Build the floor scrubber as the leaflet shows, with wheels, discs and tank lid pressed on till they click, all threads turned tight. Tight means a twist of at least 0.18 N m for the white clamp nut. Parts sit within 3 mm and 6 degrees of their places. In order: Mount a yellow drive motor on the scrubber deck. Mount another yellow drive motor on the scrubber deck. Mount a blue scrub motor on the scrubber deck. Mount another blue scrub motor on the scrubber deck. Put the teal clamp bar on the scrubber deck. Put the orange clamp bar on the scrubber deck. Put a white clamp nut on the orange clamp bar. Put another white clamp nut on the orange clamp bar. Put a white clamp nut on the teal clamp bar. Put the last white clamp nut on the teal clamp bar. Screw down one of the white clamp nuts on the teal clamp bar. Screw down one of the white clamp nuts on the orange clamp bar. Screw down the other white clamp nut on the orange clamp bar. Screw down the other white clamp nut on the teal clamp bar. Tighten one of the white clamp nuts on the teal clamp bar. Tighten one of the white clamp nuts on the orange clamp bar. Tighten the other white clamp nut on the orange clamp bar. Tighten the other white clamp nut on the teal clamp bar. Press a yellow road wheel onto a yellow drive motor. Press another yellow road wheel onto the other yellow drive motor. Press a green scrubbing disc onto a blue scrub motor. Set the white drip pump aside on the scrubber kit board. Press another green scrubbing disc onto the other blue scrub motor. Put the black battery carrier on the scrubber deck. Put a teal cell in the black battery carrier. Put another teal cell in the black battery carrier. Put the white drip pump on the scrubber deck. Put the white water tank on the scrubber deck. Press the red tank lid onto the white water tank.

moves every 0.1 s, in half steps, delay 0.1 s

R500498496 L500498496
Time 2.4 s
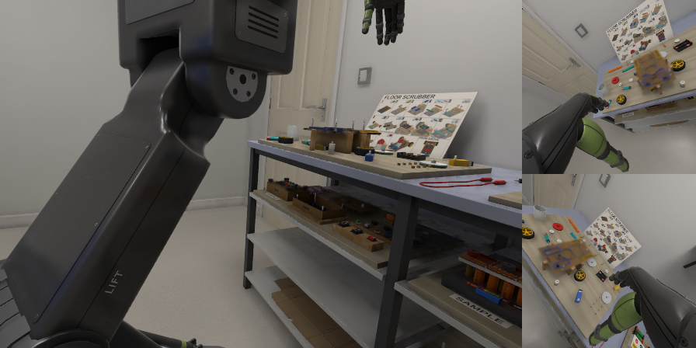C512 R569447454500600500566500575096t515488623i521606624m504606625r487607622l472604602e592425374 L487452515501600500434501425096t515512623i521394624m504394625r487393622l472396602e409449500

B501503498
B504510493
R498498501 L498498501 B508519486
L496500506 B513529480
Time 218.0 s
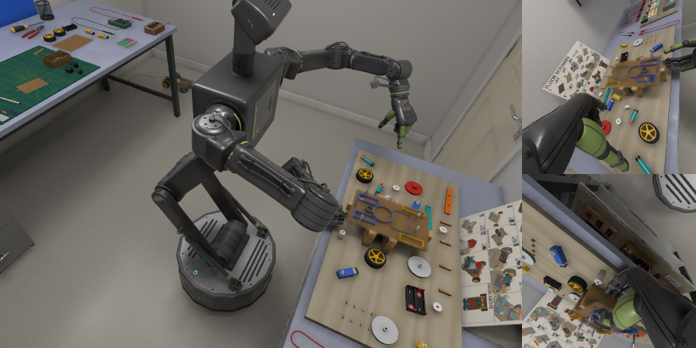C546 R588703405592500461500600500032t515524624i521570626m504570625r487571622l472573609e546641362 L635668470500600500463500593069t515512623i515399625m506456574r490459566l478461559e590641554

R508498494
R508498494
R508498494
R508498494
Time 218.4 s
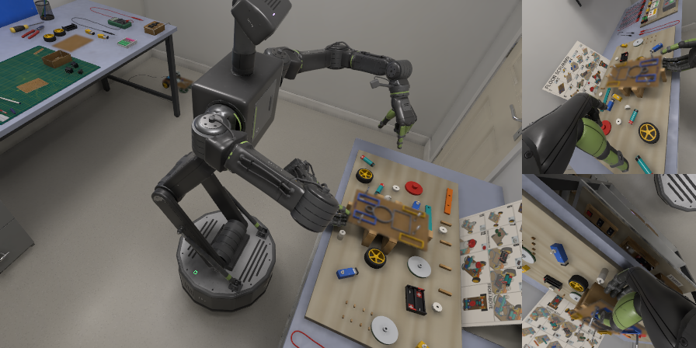C546 R591703404592500461500600500032t515524624i521570626m504570625r487571622l472573609e546641361 L635668470500600500463500593069t515512623i515399625m506456574r490459566l478461559e590641554

R507498496
R507498496
R508498494
R508498494
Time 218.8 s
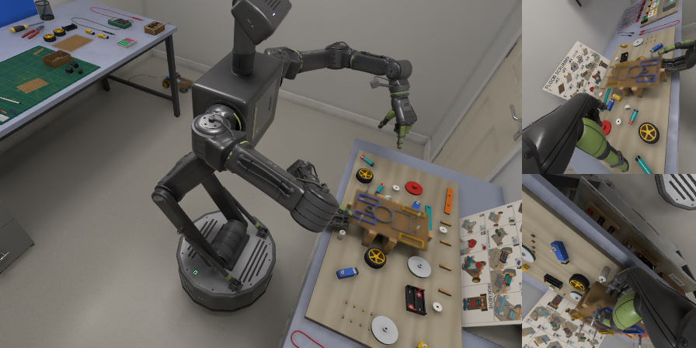C546 R593703403592500461500600500032t515524624i521570626m504570625r487571622l472573609e545640361 L635668470500600500463500593069t515512623i515399625m506456574r490459566l478461559e590641554

hold
hold
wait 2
Rt500505500i500494500m500495500r500495500l500495500
hold
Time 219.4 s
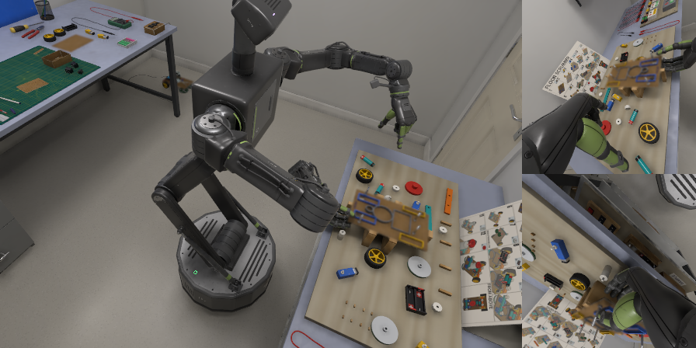C546 R594703402592500462500600500032t515524624i521570626m504570625r487570622l472573609e545640360 L635668470500600500463500593069t515512623i515399625m506456574r490459566l478461559e590641554

Rt500505500i500494500m500495500r500494500l500495500
Rt500504500i500494500m500495500r500494500l500495500
Rt500504500i500494500m500495500r500494500l500495500
Ri500494500m500495500r500494500l500495500
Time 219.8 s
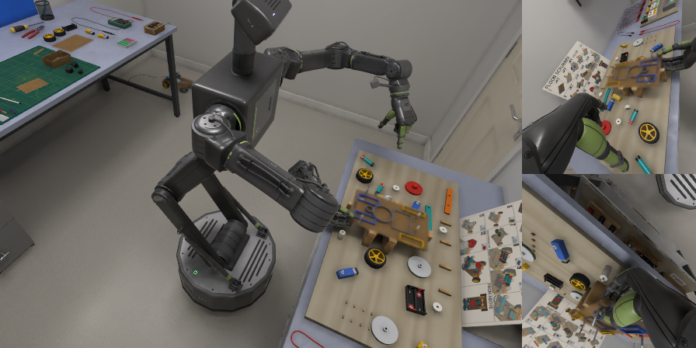C546 R594703402592500462500600500018t515530624i521562626m504563625r487562622l472565609e545640360 L635668470500600500463500593069t515512623i515399625m506456574r490459566l478461559e590641554

Rt500504500i500494500m500495500r500494500l500495500
Rt500504500i500494500m500495500r500494500l500495500
Rt500504500i500495500m500495500r500494500l500495500
Rt500504500i500499499m500495500r500495500l500495500
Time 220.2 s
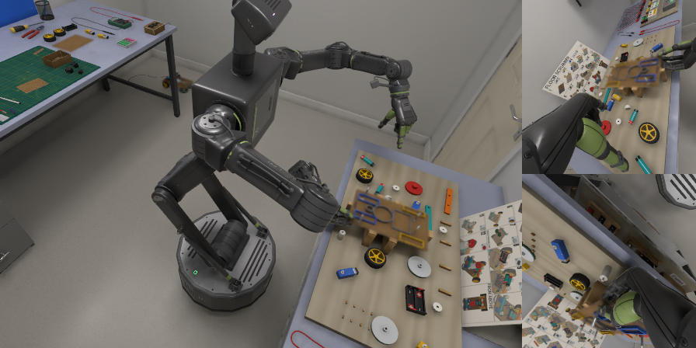C546 R594703402592500462500600500007t515534624i521555626m504557625r487555622l472559609e545640360 L635668470500600500463500593069t515512623i515399625m506456574r490459566l478461559e590641554

Rt500502500m500495500r500498499l501495500
Rt502518493i499488495m500496497r501496498l501493500
Rt505538480i498477490m501491494r501493497
R498498499502500499500t509550464i498469483m501486491r501492496
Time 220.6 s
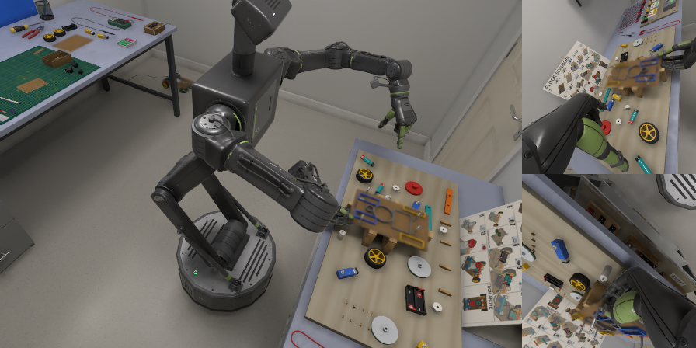C546 R594703402592500462500600500001t515537624i521553625m504553625r487553622l472552610e545640360 L635668470500600500463500593069t515512623i515399625m506456574r490459566l478461559e590641554

Ri497469482r501491496
Rt509549464i497468481m500485491r502491496l500499500
Rt508548465i497467481m500485492
hold
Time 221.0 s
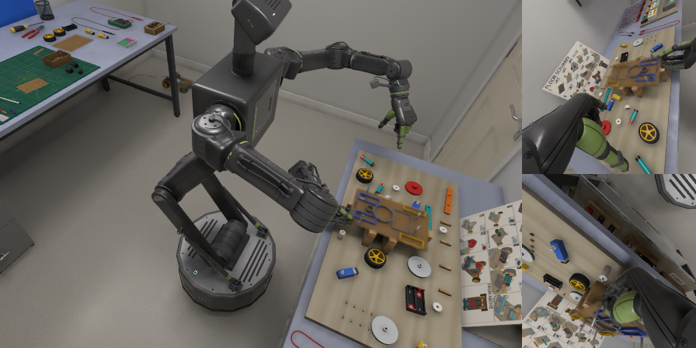C546 R594703402592500461500600501000t516539623i521553626m505553625r487552622l473549609e545640360 L635668470500600500463500593069t515512623i515399625m506456574r490459566l478461559e590641554

hold
R499494498
R499492498
R496490499
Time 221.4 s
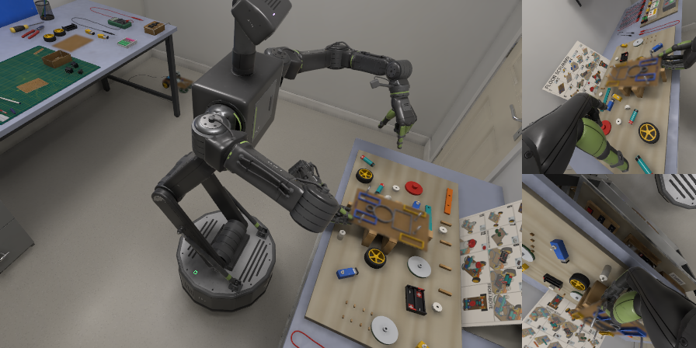C546 R594703402592501461500600501000t516538623i521552626m505552625r488552622l473549609e545640360 L635668470500600500463500593069t515512623i515399625m506456574r490459566l478461559e590641554

R496490499
R498486499
R499486498
R498490499
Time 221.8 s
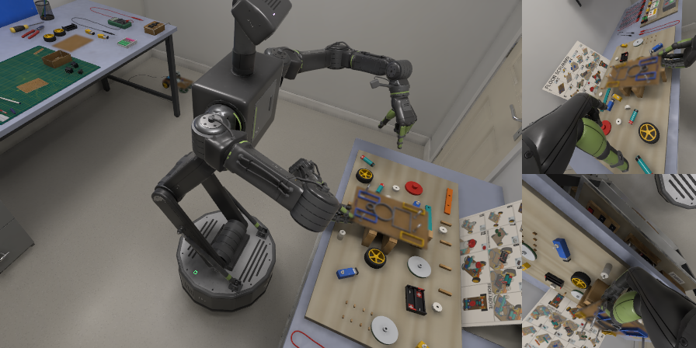C546 R594701402592501461500600501000t516538624i521552626m505552625r488551622l473549609e545638360 L635668470500600500463500593069t515512623i515399625m506456574r490459566l478461559e590641554

R498494499
hold
hold
R496488499499500496500
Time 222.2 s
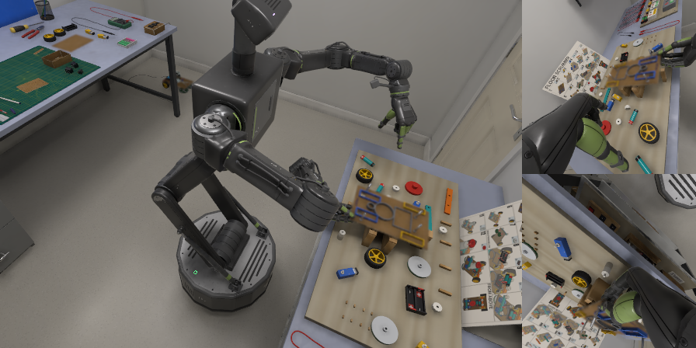C546 R594700402592501462500600501000t516538624i521552626m505552625r488551622l473549609e545638360 L635668470500600500463500593069t515512623i515399625m506456574r490459566l478461559e590641554

R496480499497500495500
R498476499498500493500
R498478499i497467480m500487493r501493497
R498478499500500494500
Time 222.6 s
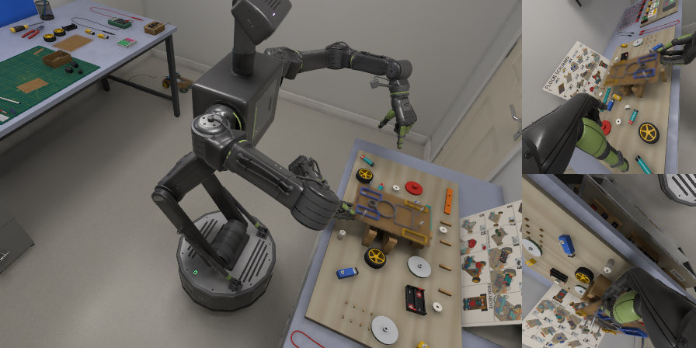C546 R594697402592497462502600499000t516538624i521552626m505552625r488551622l473549609e545636360 L635668470500600500463500593069t515512623i515399625m506456574r490459566l478461559e590641554

R498478499498500493500
R498484499
hold
hold
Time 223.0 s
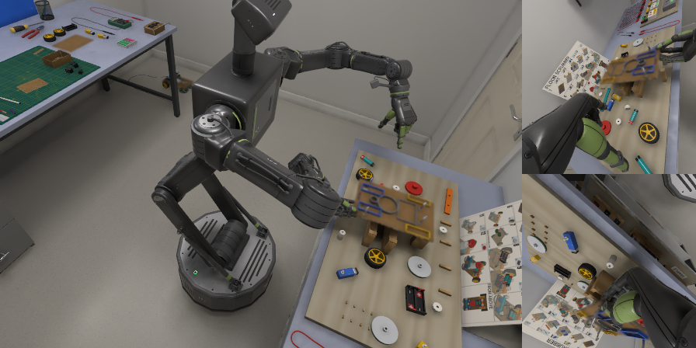C546 R594693402592495462505600498000t516538624i521552626m501551624r488550621l473549609e545635359 L635668470500600500463500593069t515512623i515399625m506456574r490459566l478461559e590641554

hold
Rt506545471i497469482m503490495r501495498
Rt505541475i497472484m503491495
Rt504539478i498473486m503492496r501496498
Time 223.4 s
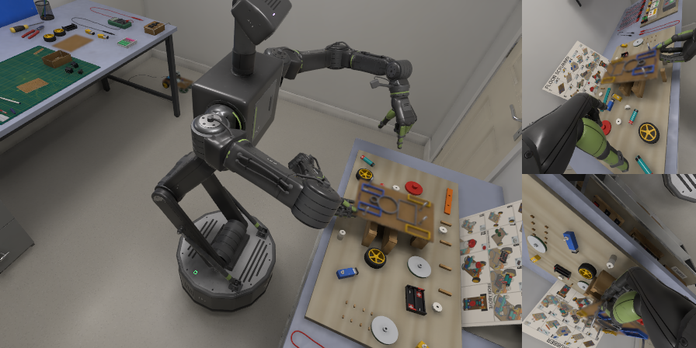C546 R594693402592495462505600498000t515538624i521552626m502552625r488551622l473549609e545634359 L635668470500600500463500593069t515512623i515399625m506456574r490459566l478461559e590641554

Rt503537480i497475487m502493496
Rt503536481i498476487
Rt503535482i498478489m501494497r500496498
Rt504534483i498480490
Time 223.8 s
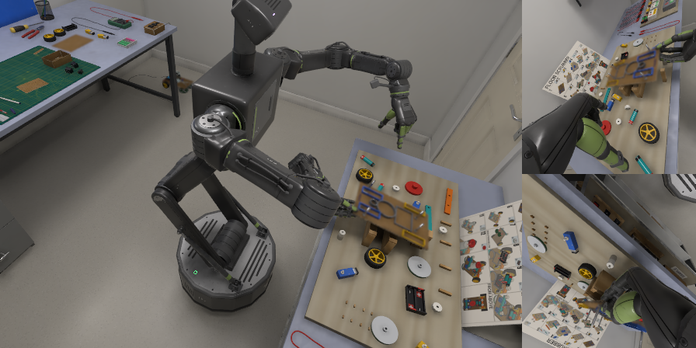C546 R594693402592495462505600498000t514536624i521550625m504552625r488552622l473549609e545635359 L635668470500600500463500593069t515512623i515399625m506456574r490459566l478461559e590641554

hold
Rm500495497
hold
Rt504533484
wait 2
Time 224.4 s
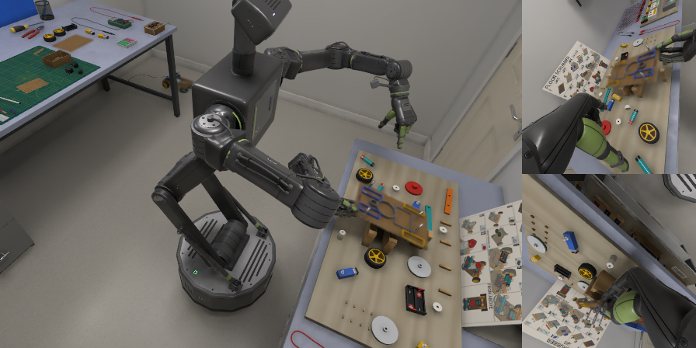C546 R594693402592495462505600498000t514536624i521550625m504552624r487552622l473549609e545635359 L635668470500600500463500593069t515512623i515399625m506456574r490459566l478461559e590641554

hold
hold
hold
hold
hold
Rm500496498
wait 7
R496506499502500501500
R496514499501500502500
R498518499501500502500
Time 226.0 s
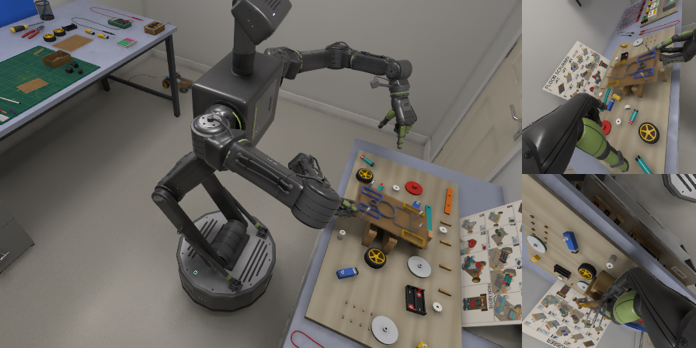C546 R594694402592495462505600499001t514536624i521550625m503552624r487552622l473549609e545635359 L635668470500600500463500593069t515512623i515399625m506456574r490459566l478461559e590641554

R498518499501500502500
R498518499501500502500
R496518499501500502500
R496518499501500502500
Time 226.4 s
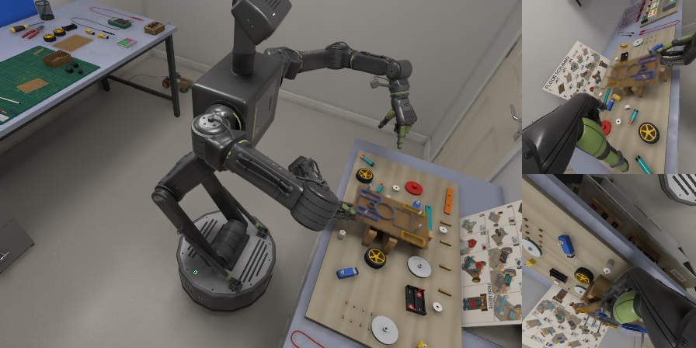C546 R594698402592498461502600499000t514536624i521551625m503552624r487552622l473549609e545637360 L635668470500600500463500593069t515512623i515399625m506456574r490459566l478461559e590641554

R496516499501500502500i498479489m501496499
R498510499
hold
hold
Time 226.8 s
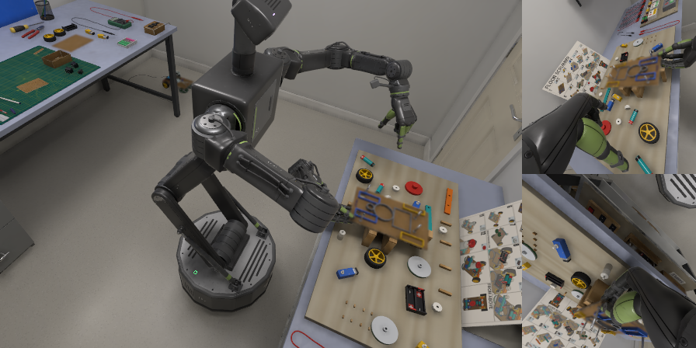C546 R594702402592500461500600500000t515537624i521551626m504552625r487551622l473549609e545639360 L635668470500600500463500593069t515512623i515399625m506456574r490459566l478461559e590641554

hold
Rt506545472i497470483m500492496r501495498
Rt508550464i496467479m501490495r502494497
Rt508552463i496464478m501488495
R496496499i496463477m501488494
R496488499499500498500
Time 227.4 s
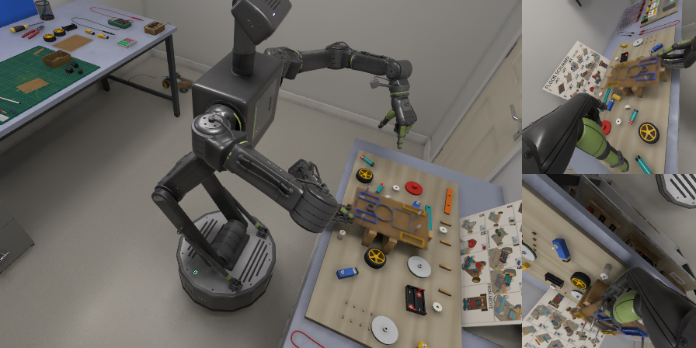C546 R594702402592500461500600500000t515538624i521552626m505552626r488552622l473549609e545639360 L635668470500600500463500593069t515512623i515399625m506456574r490459566l478461559e590641554

R498480499497500495500
R498478499498500493500
R498478499499500491500
hold
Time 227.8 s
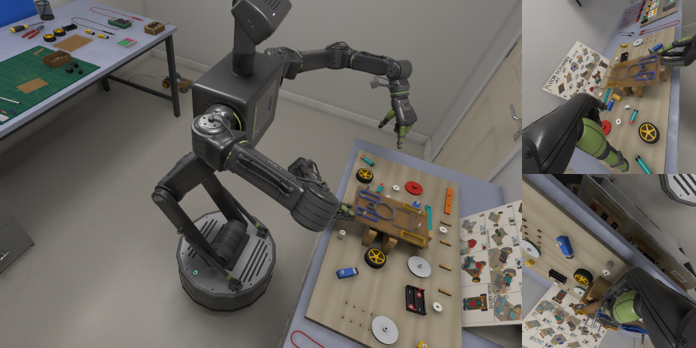C546 R594698402592497461503600499000t515537624i521551626m504552625r488552622l473549609e545638360 L635668470500600500463500593069t515512623i515399625m506456574r490459566l478461559e590641554

hold
R498496499
hold
hold
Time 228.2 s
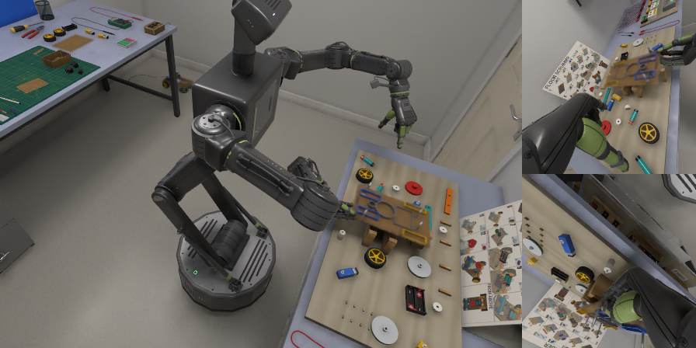C546 R594697402592495461505600498000t515537624i521551626m504552625r488552622l473549609e545638360 L635668470500600500463500593069t515512623i515399625m506456574r490459566l478461559e590641554

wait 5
Rt509552462r500494498
hold
hold
Rr501493497
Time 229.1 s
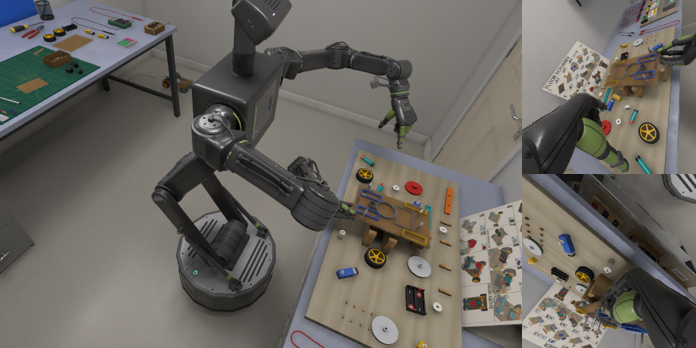C546 R594697402592495461505600498000t515537624i521551626m504552625r487552622l473549609e545638360 L635668470500600500463500593069t515512623i515399625m506456574r490459566l478461559e590641554

hold
hold
hold
hold
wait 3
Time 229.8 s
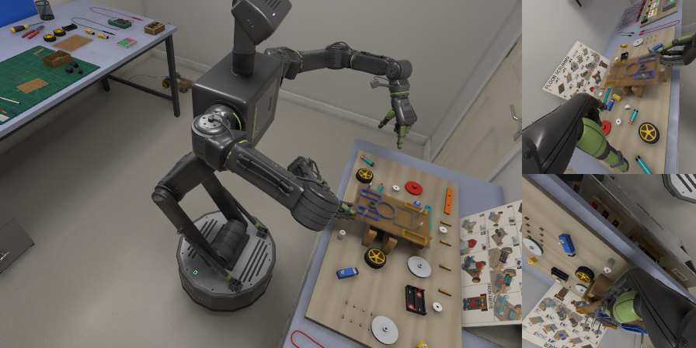C546 R594697402592495461505600498000t515537624i521551626m504552625r487552622l473549609e545638360 L635668470500600500463500593069t515512623i515399625m506456574r490459566l478461559e590641554

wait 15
Ri496463476r502492497
hold
hold
hold
hold
hold
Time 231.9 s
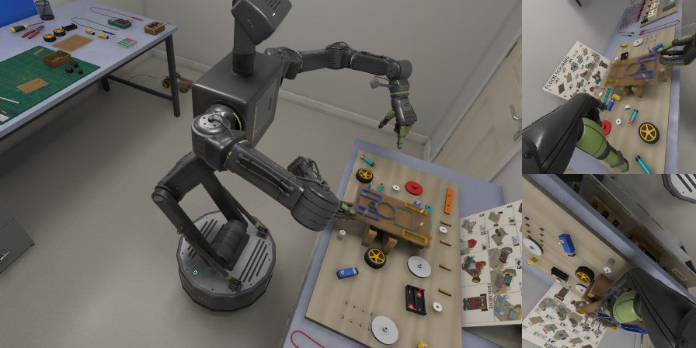C546 R594697402592495461505600498000t515537624i521551626m504552625r487552622l473549609e545638360 L635668470500600500463500593069t515512623i515399625m506456574r490459566l478461559e590641554

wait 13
Rt509552463m500489495
hold
hold
hold
hold
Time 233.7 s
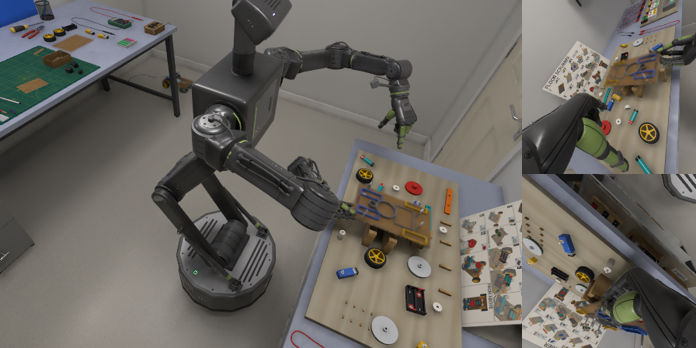C546 R594697402592495461505600498000t515537624i521551626m502552626r488551622l473549609e545638360 L635668470500600500463500593069t515512623i515399625m506456574r490459566l478461559e590641554

hold
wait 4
Ri496462475m503489494
hold
hold
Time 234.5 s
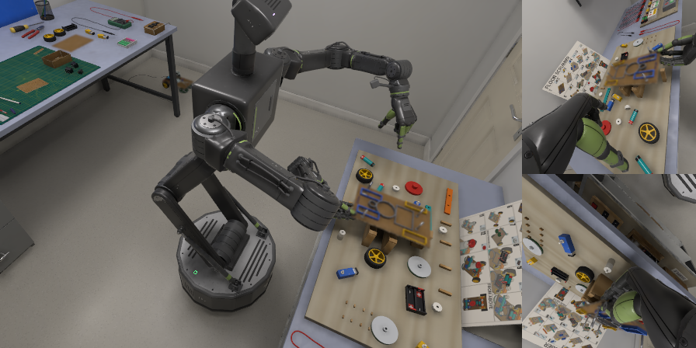C546 R594697402592495461505600498000t515537624i521551626m503552626r488551622l473549609e545638360 L635668470500600500463500593069t515512623i515399625m506456574r490459566l478461559e590641554

hold
hold
hold
hold
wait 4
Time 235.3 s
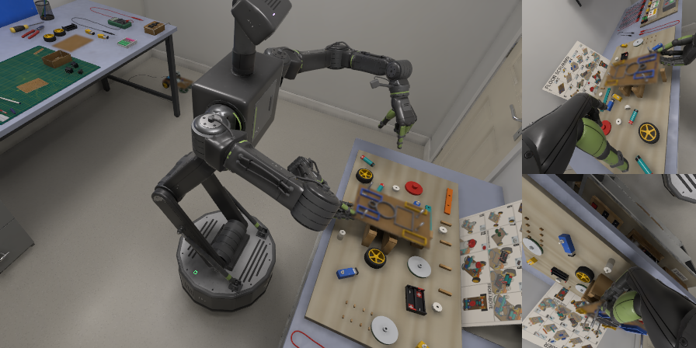C546 R594697402592495461505600498000t515537624i521551626m504552626r488551622l473549609e545638360 L635668470500600500463500593069t515512623i515399625m506456574r490459566l478461559e590641554

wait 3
R496486499
R496474499499500496500
R499468498e501476498
R498468499499500496500
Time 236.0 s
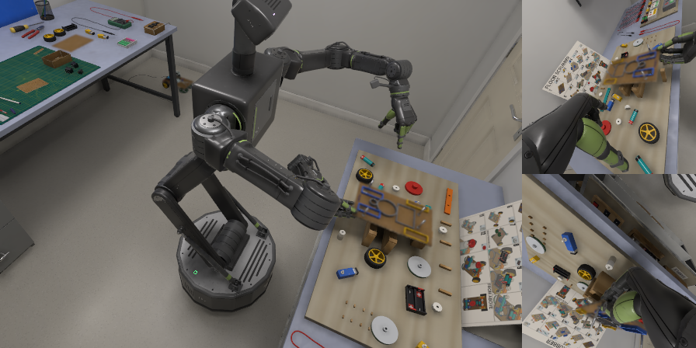C546 R594694402592494462506600498000t515537624i521551626m504552626r488551622l473549609e545636360 L635668470500600500463500593069t515512623i515399625m506456574r490459566l478461559e590641554

R498468499
R498468499499500496500
R498468499
R498472499
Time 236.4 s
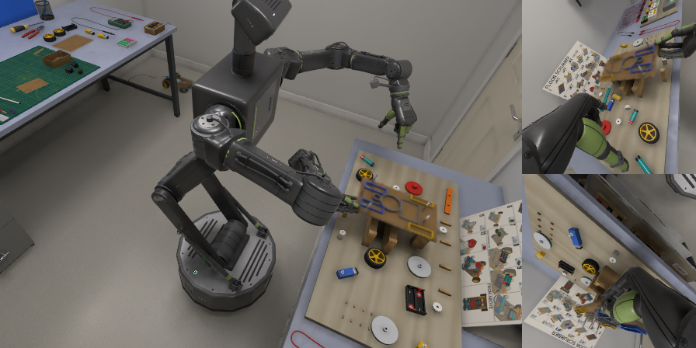C546 R594687402592492462507600497000t515537624i521551626m504552626r488551622l473549609e545631359 L635668470500600500463500593069t515512623i515399625m506456574r490459566l478461559e590641554

R498480499
hold
hold
hold
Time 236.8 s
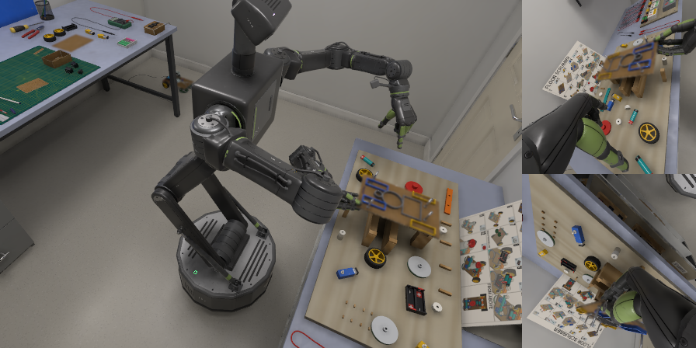C546 R594684402592492462507600497000t515537624i521551626m504552626r488551622l473549609e544629359 L635668470500600500463500593069t515512623i515399625m506456574r490459566l478461559e590641554

B497500500
B488500500
B476500500
R489494503499500496500 B463500500
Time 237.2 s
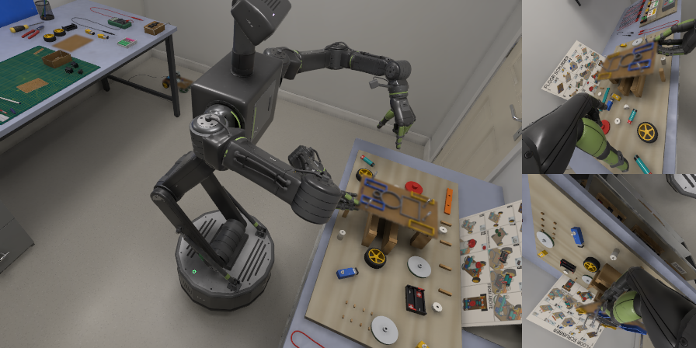C546 R592685403592493462507600497000t515537624i521551626m504552626r488551622l473549609e542629360 L633669471500600500463500593069t515512623i515399625m506456574r490459566l478461559e588641555

B452500500
B444500500
B440500499
B437500499
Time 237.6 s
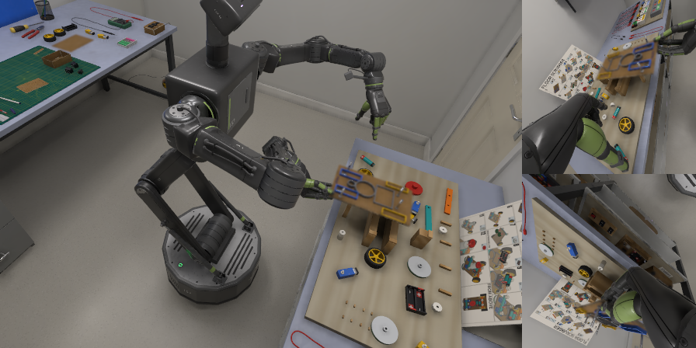C546 R571684412592491462509600497000t515537624i521551626m504552626r488551622l473549609e525629368 L611668480501600500463500593069t515512623i515399625m506456574r490459566l478461559e570641563

B437500500
B441500500
B446500500
B453500500
